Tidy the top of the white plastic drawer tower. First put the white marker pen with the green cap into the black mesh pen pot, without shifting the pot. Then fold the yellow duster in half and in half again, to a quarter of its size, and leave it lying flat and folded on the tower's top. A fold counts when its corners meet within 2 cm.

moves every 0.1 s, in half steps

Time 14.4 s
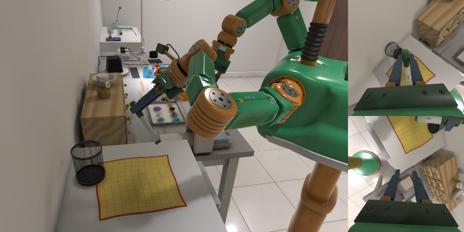C529 R520585431461591486413469537034e585515465 L476583405429570510540529587019e520553350

Re474522538
R504498500e473530547
R504498500e470538545
R503498499500498500500e467544541
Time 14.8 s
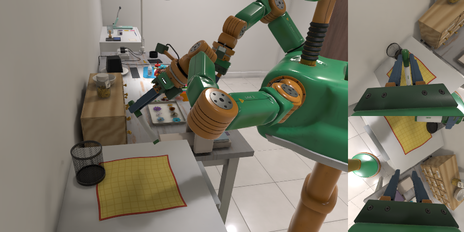C529 R519585431460591486414468539034e580521473 L476582404428569510540529587019e520553350

Re465550537 L503500499500498500500
R503498499e466556533 L503500499
R504498498499500502500e465560526
R498502496496504502497e467560519 L497494498502496504500
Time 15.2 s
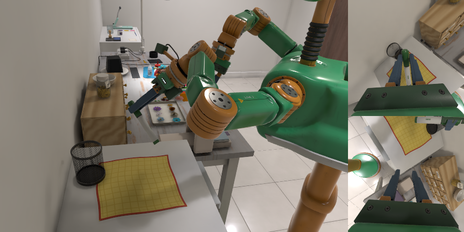C529 R519585431460591486414468539034e573532480 L475582404428569509539529588019e520553350

R484516495488516504500e473550509 L477488488507488511500
R475528491482528506500e482534503 L458486481512480519500
R471532489480532506500 L451484477512476522500
R471530489478532505500 L453484478513474525500
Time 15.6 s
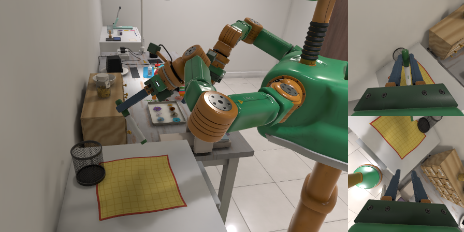C529 R514590429455588484423471556031e568540482 L468580401421561504525526593019e520554349

R470530491478532505500 L453484478513474525500
R472530492478532505500 L453486478513476525500
R472530492477532507500 L453486478512476522500
R472530492477532507500 L453486478512476522500
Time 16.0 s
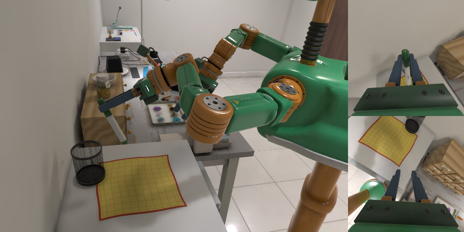C529 R506597427447582481442481579031e566545481 L455577395411546492501518598019e519556350

R470530491478532505500 L453486478514476523500
R470530491478532505500 L454486476513476525500
R472530492478532505500 L454486476513476525500e489498517
R474528493480532506500 L458486476512476522500
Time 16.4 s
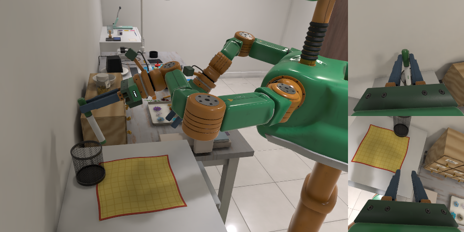C529 R500603425440578482460491591031e563551479 L446575390408534482484509598019e517556353

R475526494481528505500 L463486480512478519500
R482520496485522505500 L473490486509484515500
R492510497 L487494494
L498496499502498504500
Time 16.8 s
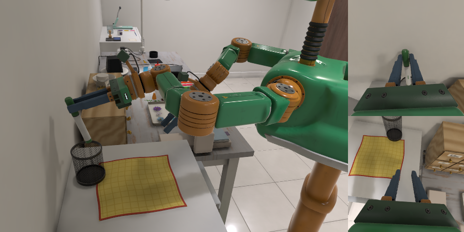C529 R496608424435574484475499597031e562556476 L439573387407526473472500596019e515557357

R504498500499500502500
hold
R503498502500500500500
hold
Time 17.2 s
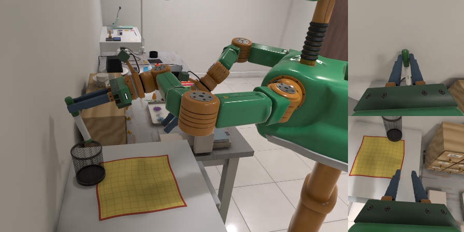C529 R496608424435574484476500597031e562556477 L439573387407525473472499596019e515557357

hold
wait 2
R506500501 L506498499
hold
hold
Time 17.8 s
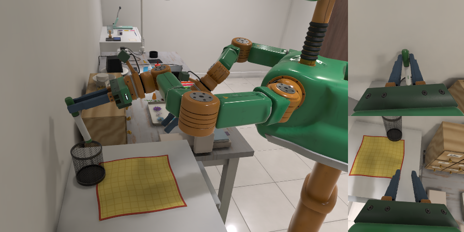C529 R496608425435574484476500597031e562556477 L439573387407525473472499596019e515557357

hold
R504498500 L504524500
L503550502
L502566501e494504513
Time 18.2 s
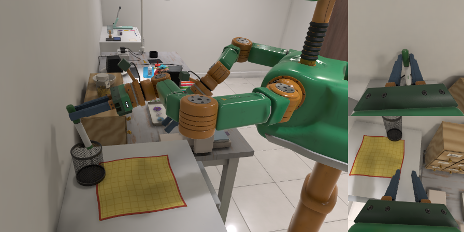C529 R496608424435574484476500597031e562556477 L439580387407525473472500596019e515558357

L502568501e492486521
L503566502e491482522
L504564500e489486529
L504552500e490492527
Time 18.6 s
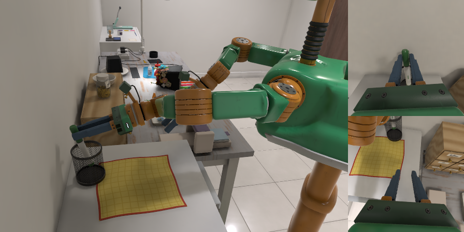C529 R496607425435574484476500597031e562555477 L439593387407525473472499596019e513556361

L503536499e492496524
L503530499e494500517
L504526500e494504517
L504514500e496502510
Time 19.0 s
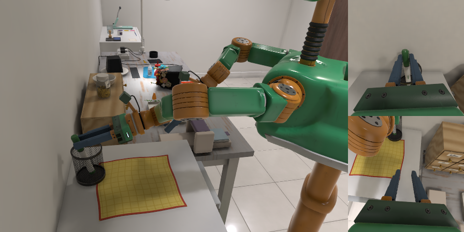C529 R496608424435574484476500597031e562556477 L439601387407526473472499596019e512555365

L504504500500500500521e497500508
Le499502502
hold
hold
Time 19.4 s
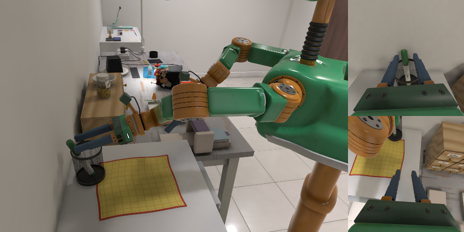C529 R496608424435574484475500597031e562556477 L439601387407526473472499596040e512556366

hold
hold
L530488509500500496500
L556476516501500491500e507494481
L568470519503500488500e509490478
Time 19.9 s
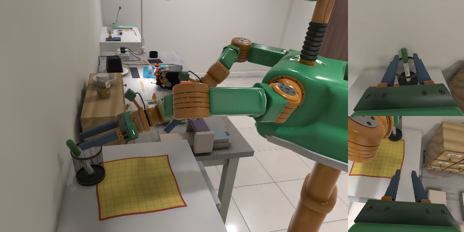C529 R496608425435574484475500597031e562556477 L445599389408529473472500596040e512555363

L568474516505500484500e509484482
L551490513506500475500
L532508508508500468500
L520518505509502466500
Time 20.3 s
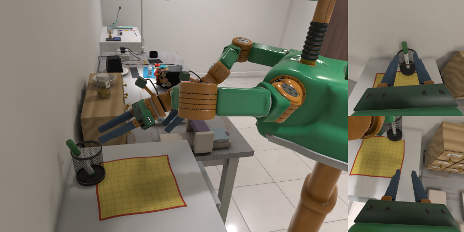C529 R496607424435574484475500597031e562556477 L455596392413542475472500596040e514552360

L515522502509502466500
L513522501509502466500
R502502497500498500510 L512522503509502466500
R501510475498490503500 L512524503509502466500
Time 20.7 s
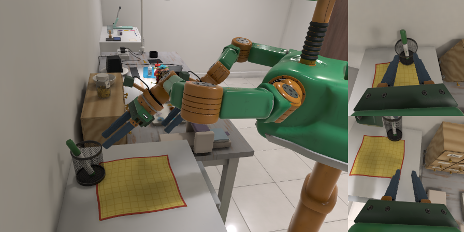C529 R496608424435574484475500597031e562556477 L457601392426565480474500597040e516551357

R500520451497480505517 L511526502511502464500
R499528429496470507500 L511532502511502464500
R499532419495466508509 L509538501508502468500
R500536417495466508500 L502550501506502475500
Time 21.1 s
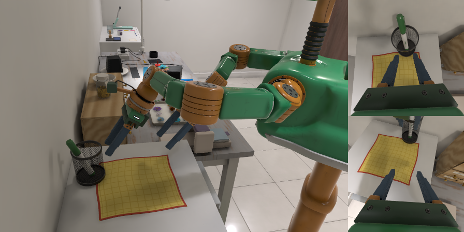C529 R495613413436572472460500592061e560562471 L459607392446583486475500597040e516551357

R502536421495466508500 L496560500504500486500
R506538433496472507500 L492562497503500495500
R510536450497480505500 L490556496501500498500
R511524471498488503500 L497534498
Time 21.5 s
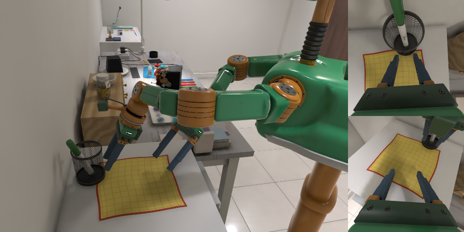C529 R495621397441568457441500581062e559569463 L457620392454588489475500597040e514555360

L502510501
hold
hold
R504514500
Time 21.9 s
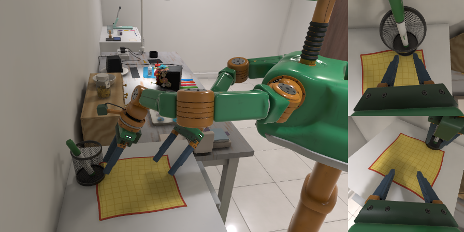C529 R496623395442567454438500579062e559570463 L456623392454588488475500597040e514555360

R503528499
R503528499
R503520502
R503510502
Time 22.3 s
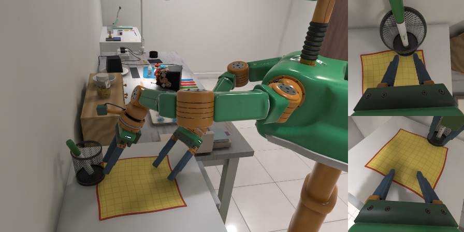C529 R495628395442567454438500579062e560573462 L456623392454588488475500597040e514555360

R504504500
hold
hold
R504502500
R504506500
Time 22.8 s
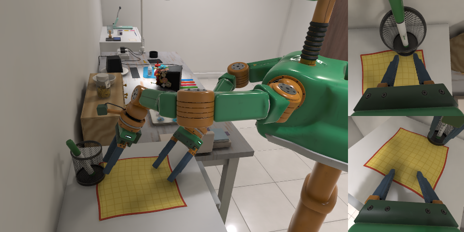C529 R495629395442567454438500579062e560574461 L456623392454588488475500597040e514555360

hold
hold
hold
R510504504
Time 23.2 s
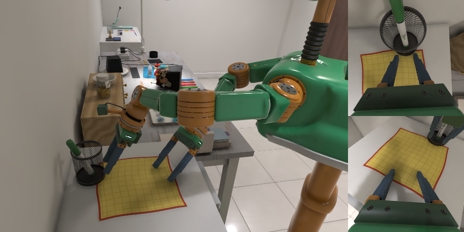C529 R496630395441567454438499579062e560574461 L456623392454588488475500597040e514555360

R516504505498500499500
R523504505
R530504509
R534504509
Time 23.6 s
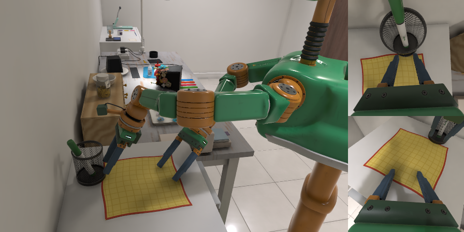C529 R500630396441566454438499578062e561575465 L456623392454588488475500597040e514555360

R535504508
R532506508
R532506508
R528504508
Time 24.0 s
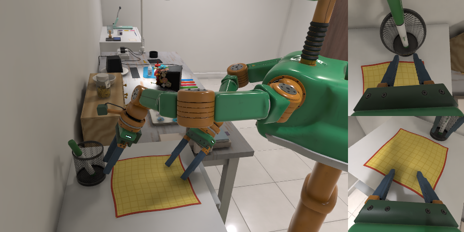C529 R506630397440566454438499578062e562577469 L456623392454588489475500597040e514555360

R525504506
hold
R508504503
hold
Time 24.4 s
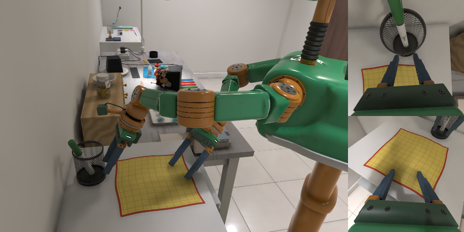C529 R508630398441566454438499578062e562578471 L456623392454588488475500597040e514555360

hold
hold
R505484503 L515496507
R503464507502504497491e491468504 L528494512e501488498
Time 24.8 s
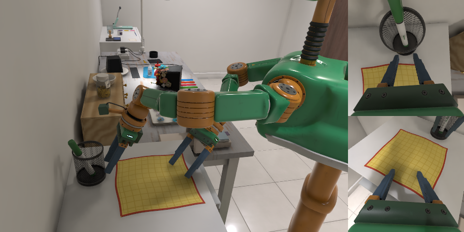C529 R508628398441566454438499579062e562577471 L457623392454588489475500597040e514555360

R498464522503514495493e492466505 L533492518501500498500
R492478540501522494485e497480508 L532494525500500496496
R487492551501528494500 L530498535501500494500
R487500555504530493492 L526504542503500492500
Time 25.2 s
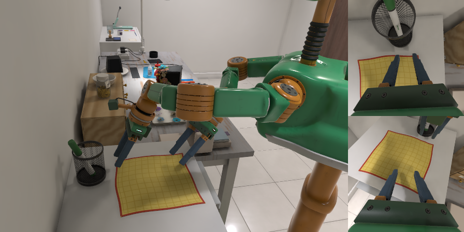C529 R505623407437570466452501588038e562572474 L464622399457590489475500597036e513553362

R487502555504532493500 L522504544503500492500
R485502554504532493494 L520504540503500492496
R487502548503528495500 L519502538503500492500
R492502540503522495500 L518502535501500494500
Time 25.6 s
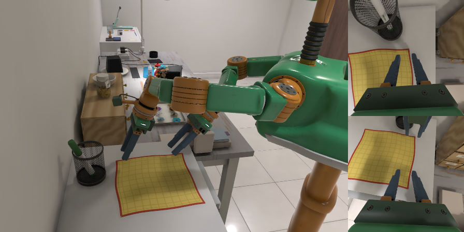C529 R502624418435574481472500596032e562572475 L467623407462592490475500597032e511553368

R498502522502514497500 L514500523
R502500508 L506500509501500498500
hold
hold
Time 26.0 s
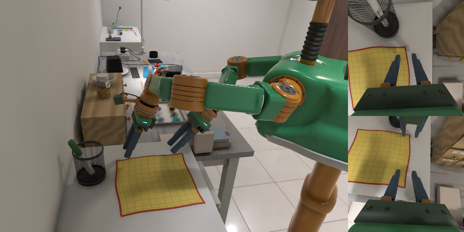C529 R502624420435574484476500597032e562571475 L468623409463593491475500597032e511553371

hold
hold
R503512499 L510510499
R504522498 L515522498
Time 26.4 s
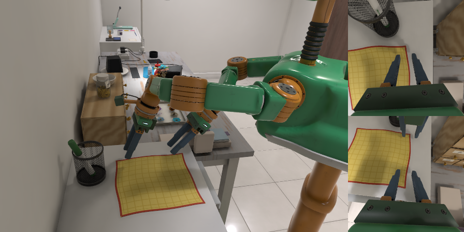C529 R502625419435575484476500597032e562572474 L469624409463592491475500597032e511553370

R506524499 L514524497
R504520500 L507520497
R502518501 L504518500
R502516501 L503516502
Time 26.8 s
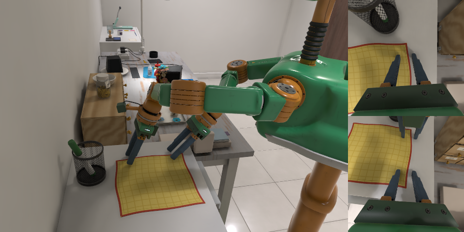C529 R502630419435574484476500597032e562575474 L470629409463593491475500597032e510555370

R503510502 L502510501
hold
hold
hold
R502506497501500498490 L500504496501500498490
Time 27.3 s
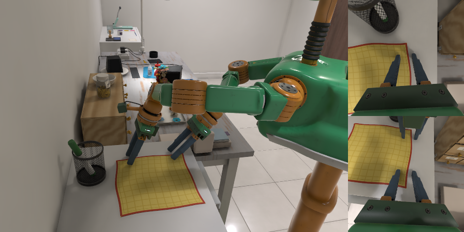C529 R502630419434574483476500597032e563576474 L470629409463592490475500597032e510555371

R503506492501500498479 L504502490501500498479
R504506490 L504502486
R504506490503500499494 L503502488502500501494
R505506489501500498495 L503502488500500500495
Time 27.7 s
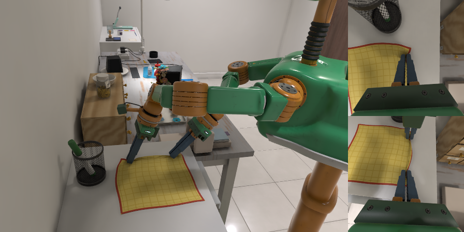C529 R503630417434574483476500597003e562576472 L471629407463593491475500597003e511555368

R505506489 L503502488
R504506490 L504502490
hold
hold
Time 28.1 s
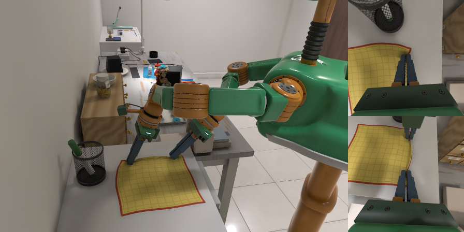C529 R503630416434574484476500597003e562576471 L471629405463593491475500597003e511555367

hold
R501480506e496480507 L499476506
R499454513 L498450515
R497434524500500500495 L499432525
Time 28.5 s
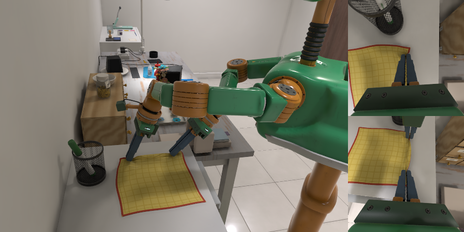C529 R502625417435574484476500597002e561572473 L470624406464593491475500597003e511554367

R497426531502500501500 L500426531
R497424536 L498424537
R495430530499498502500 L498430534e503466530
R502450501491496499500 L503450502501500498500
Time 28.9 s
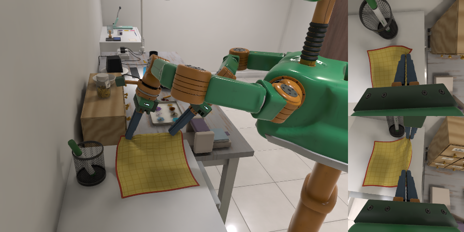C529 R501610423435574483475500597002e562563479 L469609413463593491475500597003e512547372

R509468466484494499500 L511470464501500494500
R516488440479492499500 L516492437501500494500
R521504433481492500500 L519506432501500494500
R515506457487496499500 L515508457
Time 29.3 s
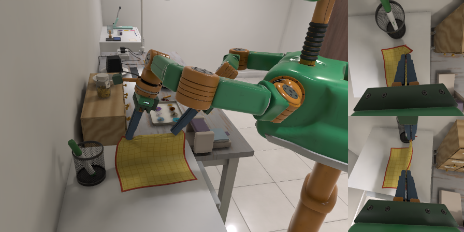C529 R503606415437572472471511595002e562565477 L471606405467594492475499597003e515547362

R508502486 L507504485
L503500502
hold
hold
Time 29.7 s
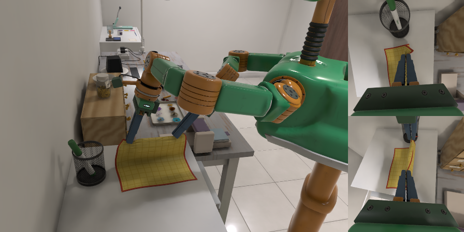C529 R504607412437571469470515594002e562566477 L472606401468594492476500597003e515548361

hold
L503500495
R504500498 L502500497
R503500499 L501500498
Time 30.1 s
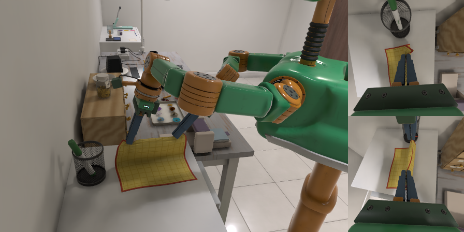C529 R504607411437571469470515594002e561566476 L472606400468594492475500597003e515548360

L503500499
hold
hold
hold
R507520481489496498500 L507520478501500498500
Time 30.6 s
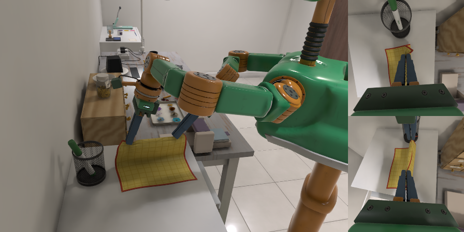C529 R504607411437571469470515594002e561566476 L472607400468594492475500597003e515548360

R510540461482492496500 L511542455501500494500
R512548454480490495500 L514552447501500494500
R514550455484492495500 L514552450501500494500
R516548463489496495500e503532480 L515550460
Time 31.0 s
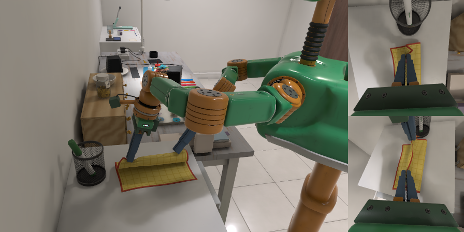C529 R505617402442569457466528590002e562575474 L474617390472596494475499597003e518554352

R515544469494498499500e503526480 L516546467
R513538475 L514538473
R511530479 L511530479
R507516488498500499500 L506518487
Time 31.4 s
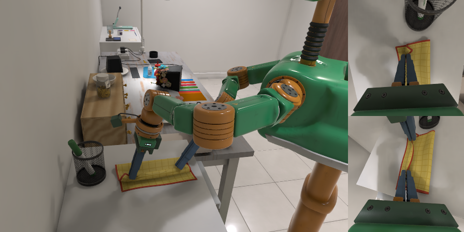C529 R507625397443568454465530589002e563580469 L476625385472596494476499597003e521558347

R505506496498500499512 L503506495500500500511
hold
hold
hold
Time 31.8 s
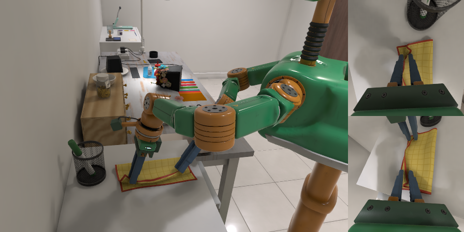C529 R508626395443568454465531589014e563581469 L476626384473596494476499597014e522558347

R504498498500498500516 L504498498498500499516
R508492486494494501500 L508498484492498497500
R516488475488490500500 L512496470485494498500
R517496473487490499500 L511498467483494497500
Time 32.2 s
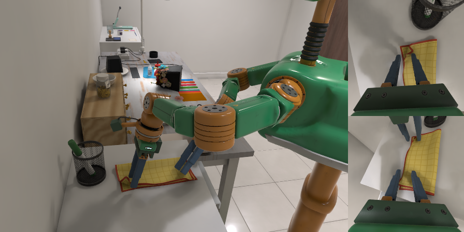C529 R509625393445566449462534586030e563581469 L477626380474596488474505596030e522558347

R514504478489490498500 L509502475488496497500
R512506484491492499500 L509506482489498498500
R510506487493494500500 L508504484492498497500
hold
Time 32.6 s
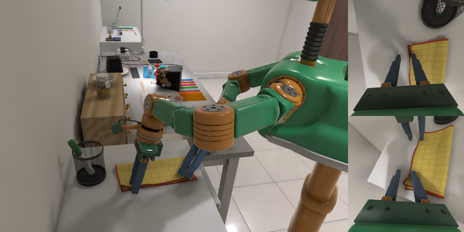C529 R511626388449563442457540581030e564583469 L479627376477595480472513595030e521558347

hold
L503500499499500502500
hold
hold
